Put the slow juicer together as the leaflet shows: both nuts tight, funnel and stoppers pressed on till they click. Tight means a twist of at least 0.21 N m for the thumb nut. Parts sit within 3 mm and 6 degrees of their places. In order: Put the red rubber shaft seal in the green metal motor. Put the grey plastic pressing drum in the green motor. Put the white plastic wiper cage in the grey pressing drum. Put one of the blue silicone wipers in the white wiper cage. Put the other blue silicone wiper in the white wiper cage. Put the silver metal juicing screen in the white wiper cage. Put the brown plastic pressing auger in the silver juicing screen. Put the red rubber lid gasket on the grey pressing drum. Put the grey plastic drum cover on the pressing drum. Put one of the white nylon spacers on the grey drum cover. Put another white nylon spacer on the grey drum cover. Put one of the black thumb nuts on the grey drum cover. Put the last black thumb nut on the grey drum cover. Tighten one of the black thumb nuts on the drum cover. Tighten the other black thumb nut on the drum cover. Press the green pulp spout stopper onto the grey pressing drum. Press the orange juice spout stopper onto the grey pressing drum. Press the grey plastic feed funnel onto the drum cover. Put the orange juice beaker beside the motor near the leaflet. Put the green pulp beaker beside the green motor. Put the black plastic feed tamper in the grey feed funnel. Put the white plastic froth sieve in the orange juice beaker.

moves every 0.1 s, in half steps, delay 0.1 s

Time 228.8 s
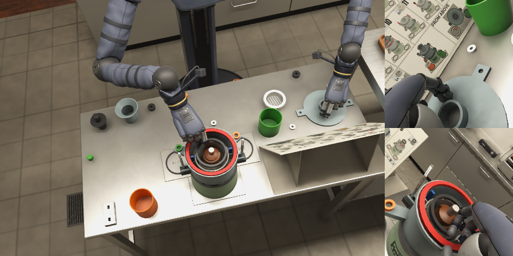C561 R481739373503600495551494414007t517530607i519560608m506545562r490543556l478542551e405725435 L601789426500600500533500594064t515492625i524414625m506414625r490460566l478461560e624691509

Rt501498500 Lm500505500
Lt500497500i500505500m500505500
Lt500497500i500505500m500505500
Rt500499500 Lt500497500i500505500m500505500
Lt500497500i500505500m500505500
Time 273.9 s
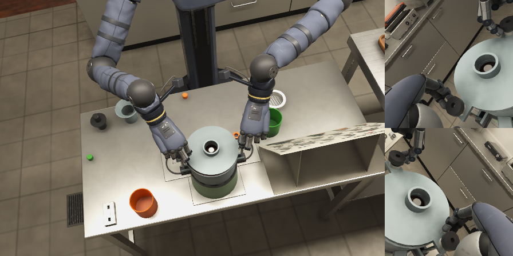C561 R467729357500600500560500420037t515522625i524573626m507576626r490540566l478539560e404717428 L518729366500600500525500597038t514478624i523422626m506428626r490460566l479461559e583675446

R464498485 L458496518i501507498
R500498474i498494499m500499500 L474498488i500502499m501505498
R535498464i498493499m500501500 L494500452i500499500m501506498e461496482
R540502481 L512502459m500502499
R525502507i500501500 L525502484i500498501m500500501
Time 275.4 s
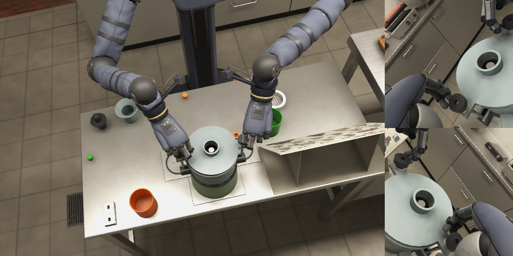C561 R469728359500600499560500420037t516523624i524573625m507577626r490540566l478539560e404718428 L520728366500600500525500597038t514478624i523422626m507428626r490460566l479461559e584676447

R458500480m499493498e490494503 L454500517i501508499
R464498485m499496499 L458496518i500507499m500502499
R501498476i499494500m500500501 L474498488i500502499
R537498465i499492500 L493500454i500499500m500506498
R540502481i500497500m500502501 L512502459m500501499
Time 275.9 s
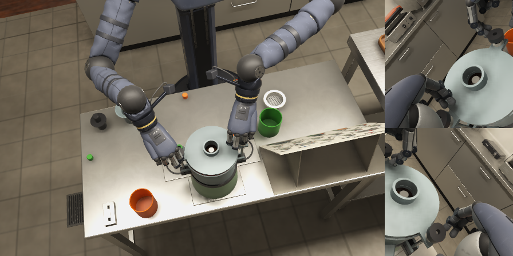C561 R464728352500600500560500420035t516522624i524573626m506571625r490540566l478539560e403716427 L510728365500600500526500597035t515478624i524430625m506428625r490460566l479461559e578675444

R526502505i500500499m500501500 L525502484i500498501m500500501
R520500520i500502500 L530498498m500499501
R526500522t503503501 L535500497t494497499
R533500513t505503501 L538502487t493496500
R533502510t505505501 L538502484t492494500
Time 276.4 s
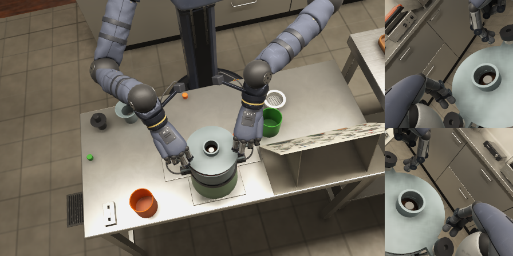C561 R470728354500600499560500420040t512517624i523573626m506572625r490540566l478539560e408717425 L515728362500600501526499597041t520484625i524428626m507428626r490460566l479461559e577676443

R509502530t505507500 L534502511t493491499
R479502547t503507499 L525502542e548492522
R468498528t500501499 L499498540t501500500
R474496498t499499500 L475494519t503502500
R482500484t498498500 L475498503
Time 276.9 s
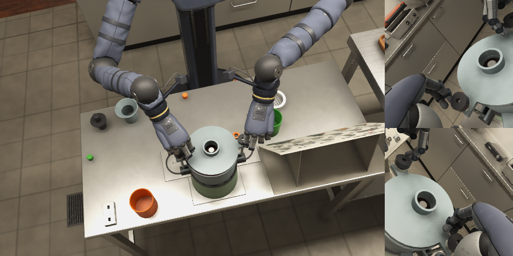C561 R470729360500600499560499420036t517523624i523573626m507577626r490540566l478539560e405719428 L522729366500600500525500597036t513477624i523424626m507428626r490460566l479461559e585675447

R486502489m499494499 L480500500i501506499
Rt499499500m499494499 Li501507499
Rm499493498 Li500507499
R498498503m499492498
Rm499490497 L498498506i500508498
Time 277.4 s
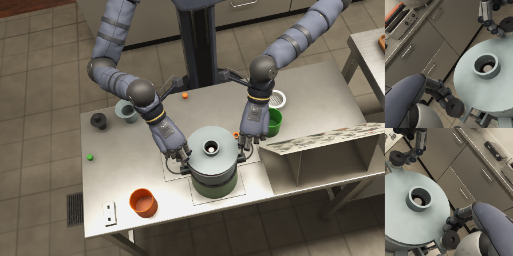C561 R468729358500600499560499420039t515522624i523573626m507578626r490540566l478539560e404718428 L519729366500600500526500597038t515478624i524424626m507428626r490460566l479461559e583675446

R494498501m499489497 L495498506i500509498
R484498495 L483498509
R471498488m500489497 L468498515i499510498
R464498485m500489497 L461498521i499510498
R467498484i500496499 L461498518i499510498
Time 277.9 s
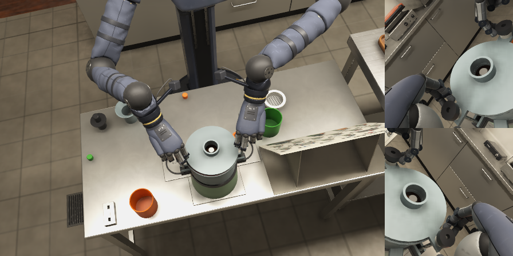C561 R465729356500600500560500420037t515521625i524577626m506570624r490540566l478539560e403717428 L515729367500600500526500597038t515478624i524428625m506424626r490460566l479461559e581675445

R500498474i499493499m500500501 L473500486i500505499m500506498
R533498465i499493499m500506502 L490500454i500496501m500507498
R539500482i500498500m500507502 L512500459i500493502m500502499
R525502507i500501500 L525502484
R520500520 L531500499m500499501
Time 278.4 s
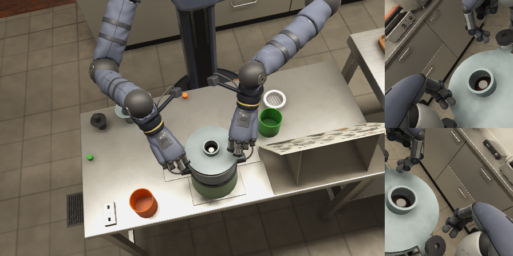C561 R467729350500600500560500420037t512519625i524571625m506571625r490540566l478539560e407716424 L512729361500600501526499596037t519481624i523430625m506429625r490460566l479461559e575676443

R524500521t504502500 L534500496t494497500
R532500515t505503500 L537502485t492496500
R531502512t506505499 L537504485t492494499e510492503
R511502529t506507499 L536504513t493490499
R482502546 L528500542
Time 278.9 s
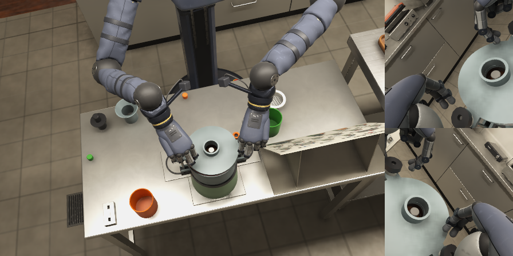C561 R473729355500600499560500420037t516520624i524572625m506572625r490540566l478539560e409717425 L520729360500600500526500597037t513480624i523428625m506428626r490460566l479461559e578676444

R469498529t499501500 L499498540t501499500
R471496495t498499500 L472496519t503502500
R470500474 L459500507
R461502472t499498500m499494498 L451500508
R458500482 L451500518i501507499
